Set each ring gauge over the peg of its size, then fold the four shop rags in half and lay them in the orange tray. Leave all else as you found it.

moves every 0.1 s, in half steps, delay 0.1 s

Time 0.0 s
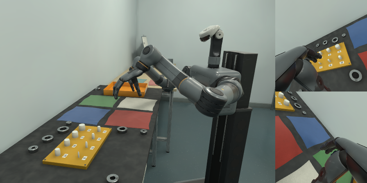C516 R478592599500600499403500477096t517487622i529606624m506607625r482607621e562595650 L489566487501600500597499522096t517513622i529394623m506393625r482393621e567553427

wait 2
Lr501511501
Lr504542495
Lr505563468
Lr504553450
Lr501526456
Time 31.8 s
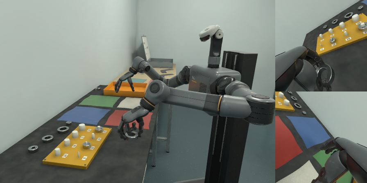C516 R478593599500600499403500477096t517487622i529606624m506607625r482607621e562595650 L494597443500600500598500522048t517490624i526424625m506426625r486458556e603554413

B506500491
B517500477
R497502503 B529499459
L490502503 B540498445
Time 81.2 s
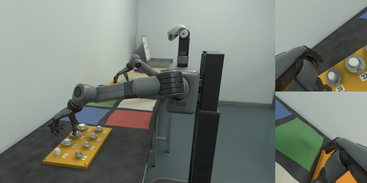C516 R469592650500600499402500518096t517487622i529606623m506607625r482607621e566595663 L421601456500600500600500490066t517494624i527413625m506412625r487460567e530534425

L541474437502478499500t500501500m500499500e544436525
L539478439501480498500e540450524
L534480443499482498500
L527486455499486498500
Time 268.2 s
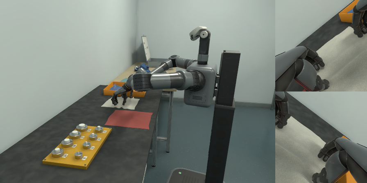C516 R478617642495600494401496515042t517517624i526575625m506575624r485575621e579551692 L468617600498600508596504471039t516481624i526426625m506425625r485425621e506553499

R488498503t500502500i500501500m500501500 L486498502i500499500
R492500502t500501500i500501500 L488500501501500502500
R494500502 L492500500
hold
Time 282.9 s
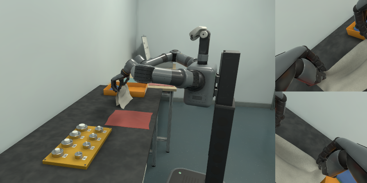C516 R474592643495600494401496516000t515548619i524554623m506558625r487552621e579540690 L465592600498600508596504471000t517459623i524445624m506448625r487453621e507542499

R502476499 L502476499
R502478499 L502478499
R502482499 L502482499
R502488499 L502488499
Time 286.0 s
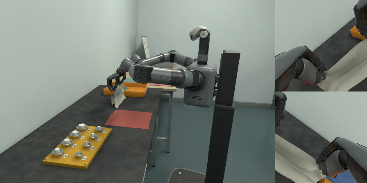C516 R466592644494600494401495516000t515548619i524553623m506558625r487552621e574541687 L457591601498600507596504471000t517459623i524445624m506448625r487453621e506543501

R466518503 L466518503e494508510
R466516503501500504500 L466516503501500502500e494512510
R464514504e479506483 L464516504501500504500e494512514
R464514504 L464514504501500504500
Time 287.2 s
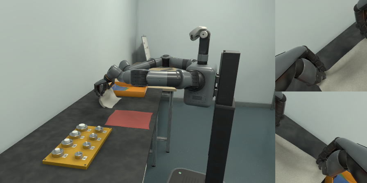C516 R443602647489599495402490516000t515548619i524553623m506559625r487552621e559550675 L434602603493599509595509471000t517459623i524445624m506448625r487453621e502550510

R470526504501500504500 L470526504
R470526504501500504500 L469524502501498504500e496512516
R471526502501500504500 L471526502501498504500e496512516
R472526504501500504500 L471524502501500504500e496514516
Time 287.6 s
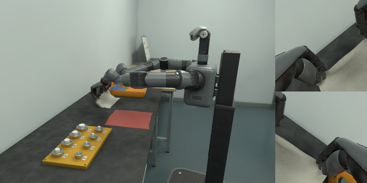C516 R436608647487599495402488515000t515548619i524553623m506559625r487552621e554554669 L427608604491599510595512471000t517459623i524445624m506448625r487453621e501553514

R472528504501500504500 L474530503e495516520
R474528503 L474528503501500504500
R476526503 L474526503
R478524502501500504500 L478524502
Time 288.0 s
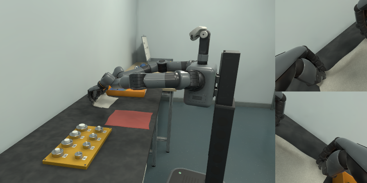C516 R429615648485599496402486515000t515548619i524553623m506559625r487552621e549560660 L420615605488599510595514471000t517459623i524445624m506448625r487453621e500558519

R484520500 L484520500
R490514503 L490514501501500502500
R494504502
L498502501
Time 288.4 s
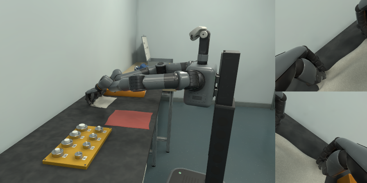C516 R426618648483599496402484515000t515548619i524553623m506559625r487552621e547563656 L417618605488599511595515471000t517459623i524445624m506448625r487453621e500560521

hold
R500500500
hold
hold
Rt504513494i499490496 Lr500499500
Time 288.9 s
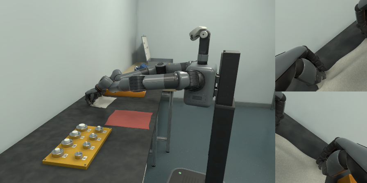C516 R426618649483599496402484515000t515548619i524553623m506559625r487552621e547563655 L416619605487599511595515471000t517459623i524445624m506448625r487453621e500560521

Rt503504498i500496498m500496497r500504500 Lt502486494i499507497m500502498r499494501
Rt502488503i501508501m500505499r499508500 Lt501503499i501494500m500491500r499487501
Rt501477504i501514501m500511499r498517500 Lt500516500i501486500m500488499r498483501
Rt501474505i501515502m500511500 Lt500519501i501485501m500484500r498483500
Rt501483502i501511501r499509500 Lr499489499
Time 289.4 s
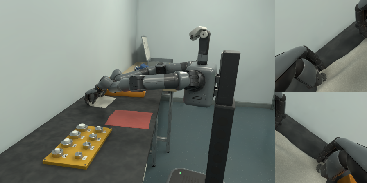C516 R426619649483599496402484515013t516534622i525562624m506566624r486564621e547563655 L416619605487599511595515471012t517466623i525437624m506438624r486438622e500560521

Rm500502500r500504500 Lt500507500
Rt500499500 Lt500501500i500499500m500498500
Lr500499500
hold
hold
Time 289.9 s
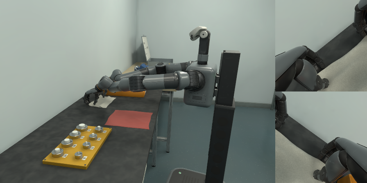C516 R426618649483599496402484515030t517523624i526570625m506570624r485570621e547563655 L416619605487599511595515471030t517476623i526430625m506430625r485430621e500560521

hold
R502490499 L502490499
R504480499 L504480499
R508470500 L508470498
R512468499499500498500e506474521 L514468498499500498500
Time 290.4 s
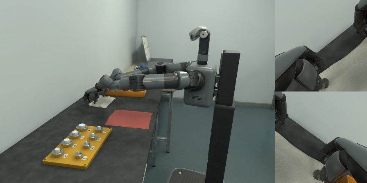C516 R426616648483599496402484515030t517524624i526570625m506570624r485570621e547562656 L417616605487599511595515472030t517476623i526430625m506430625r485430621e500559520

R522478498498500492500 L524476497498500492500
R532490495497500488500 L532490497496500487500
R536496496496500487500 L536496496496500487500
R536498496498500484500 L536500496494500487500
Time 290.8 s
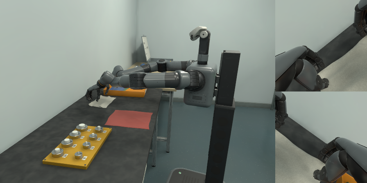C516 R432612648489599495402490516030t517524624i526570625m506570624r485570621e550557662 L423612604494599509595509471030t517476623i526430625m506430625r485430621e500556518

R538500494498500484500 L536500494494500487500e502484491
R537500492498500486500 L536500496496500487500e502480493
R536500496498500486500 L538500496496500485500e502484493
R536502496498500486500 L538500496496500485500
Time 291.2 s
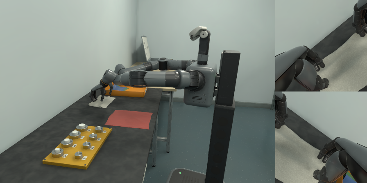C516 R440612646500600493401501516030t517524624i526570625m506570624r485570621e552554667 L431612603503600506596499471030t517476623i526430625m506430625r485430621e501552516

R536498496498500486500 L536498496496500487500
R538502494496500487500 L538502496496500487500
R536500494496500487500e508488512 L536500496496500487500
R536502496498500484500e507486509 L536502496496500487500
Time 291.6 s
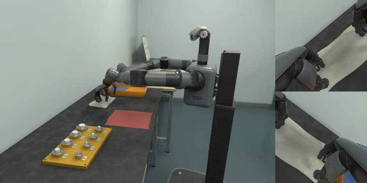C516 R449613645511599491402512516030t517524624i526570625m506570624r485570621e556552671 L441612602515599503595487472030t517476623i526430625m506430625r485430621e501550514

R534506495498500486500e507492509 L536506496494500487500
R532514495499500490500e510498512 L532514495495500491500
R524522497 L524522497498502494500
R516526498499500496500 L514528498
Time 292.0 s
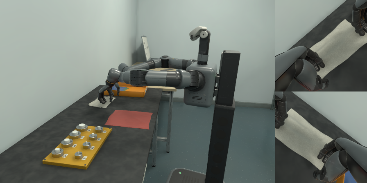C516 R456615644518598491403519516030t517524624i526570625m506570624r485570621e557551673 L447615601521598500594480472030t517476623i526430625m506430625r485430621e501550513

R510524499499500498500 L510524499
R506518498 L508518500
L504508499
hold
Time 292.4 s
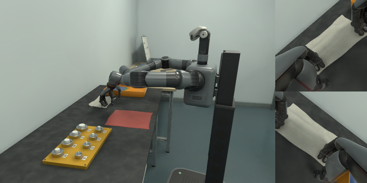C516 R458619644519598490403520516030t517524624i526570625m506570624r485570621e558552675 L449619601522598500594479471030t517476623i526430625m506430624r485430621e501552512

R502502499
Lm500501500
hold
R506504500 L506502498
R514506498m500500501 L512504499
R522506496i500499500 L520504497
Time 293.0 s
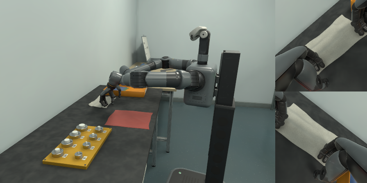C516 R458619644519598490403520516030t517524624i526571625m506570624r485570621e558552675 L450619601522598500594479472030t517476623i526430625m506430624r485430621e502552512

R528506496 L528504496
R530506496 L530504496
R530506496 L530504496
R530506496 L528504496i500501499
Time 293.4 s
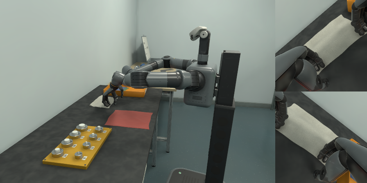C516 R463619643518598491403519516030t517524624i526570625m506571625r485570621e562552679 L455619600521598500594480472030t517476623i526430625m506429624r485430621e502552509

R531506498m500498500 L528504496m500502500
R530506496e516488514 L531504498m500502501
R530506496m500497500e516492514 L530504496
R530506496e516496514 L530504496
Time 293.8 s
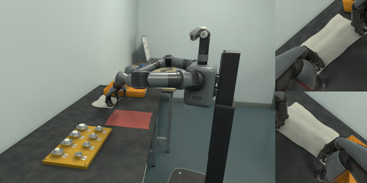C516 R469619642518598491403519516030t517524624i526570625m506571625r485570621e565550682 L460619599521598500594480471030t517476623i526431624m506430625r485430621e503551506

R530506496 L530506496i500499501m500502500
R530506496 L530506496
R530506496m500498499 L530506496
R528506496 L528504496e503492495
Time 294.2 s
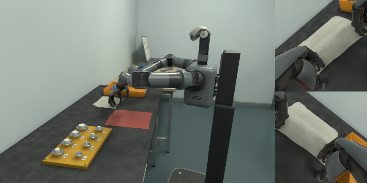C516 R475619641518598491403519516030t517524624i526570625m506570625r485570621e569549685 L466619598521598500594480471030t517476623i526430625m506430625r485430621e504551504

R526506497 L528504496
R520504499m500499500 L522504498
R514504498 L516504498
R508506500m500501501 Lm500502499
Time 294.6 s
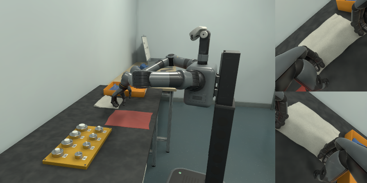C516 R479619641518598490403520516030t517524624i526572625m506569624r485570621e572548687 L471619598521598500594480472030t517476623i526430625m506430625r485430621e505550502

hold
Ri500497500
Rm500501500
R504506501i500496500 L502504501m500499500
R510506499m500502500 L508504500i500501499
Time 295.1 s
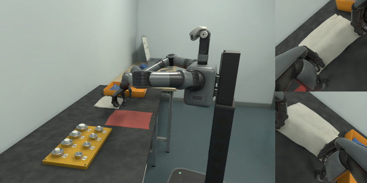C516 R480619641518598490403520516030t517524624i526572625m506569625r485570621e572548688 L471619598522598500594479472029t517476623i526429625m506432624r485430621e505550502

R516508498i500495499m500501500 L514504498
R522508498 L522504498i500502499
R528508496 L528502496i500502500m500499501
R532508495i500501500 L530502496i500500501m500500501
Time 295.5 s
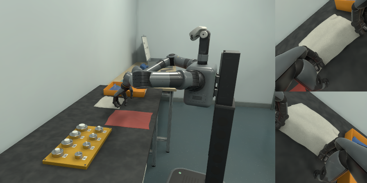C516 R483619640518598490403519516030t517524624i525567624m506572624r485570621e575548689 L475619597521598500594480472030t517476623i526430624m506429624r485430621e505550501

R532508495m500497501 L530504496
R532508495i500502501 L530504496
R532508495 L532504495m500502500
R532510495i500501500m500496500e517492510 L530504496
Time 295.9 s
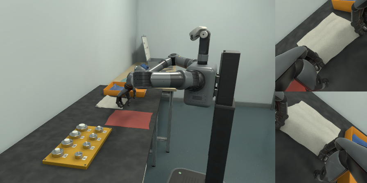C516 R488619639518598491403519516031t517524624i526569625m506572625r485570621e578548691 L480619596521598500594480472031t517476623i526430625m506428625r485430621e506550499

R532510495 L530504496m500503500
R533510493m500495500 L530504496
R534508495 L529504494
R532508495 L529504494
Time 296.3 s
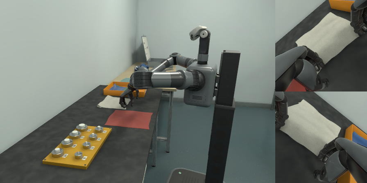C516 R494619638518598491403519516030t517524624i526570625m506571625r485570621e581546693 L486619595521598500594480472030t517476623i526430625m506429625r485430621e506549498

R532508495 L532504495m500502500
R532508495m500497500 L532504495
R532508495 L530504496
R532508495m500498500 L530504496
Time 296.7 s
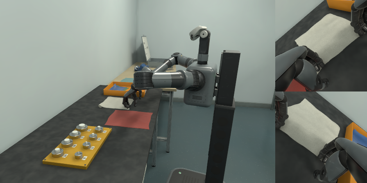C516 R500619637518598491403519516029t517524624i526570625m506569625r485570621e585546695 L492619594521598500594480471030t517476623i526430625m506430625r485430621e507550496

R532508495 L530504496e502494499
R532508495 L530504496
R531508493 L532504495
R531508493 L532504495
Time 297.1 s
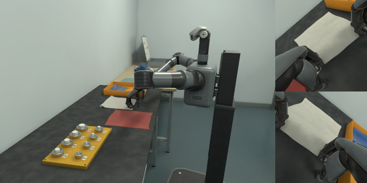C516 R507619636518598491403519516029t517524624i526570625m506569624r485570621e589546696 L498619593521598500594480472030t517476623i526430625m506430625r485430621e508549495

R534508495m500499500 L530504496
R532508495e513494503 L528504494
R528508496 L528504494
R524508496 L522504496
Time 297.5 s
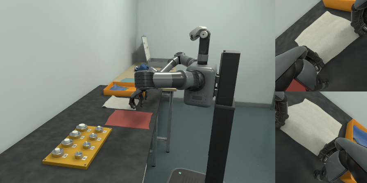C516 R512619635518598491403519516030t517524624i526570625m506570624r485570621e592545697 L503619592521598500594480472030t517476623i526430625m506430625r485430621e508549495

R518508497 L516504498e500508500
L510504499m500502499e500512500
hold
Rm500498501
